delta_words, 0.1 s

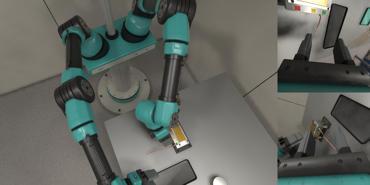R 50 813 -25, 87 43 26, -14 71 -69, 44. L 106 819 139, 39 85 -36, 34 -49 -80, 50. Camera 1783, -1 92 40, 100 1 0

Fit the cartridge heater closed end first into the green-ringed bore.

R right 0 L left 8 up 23 away 3 tipaway 0
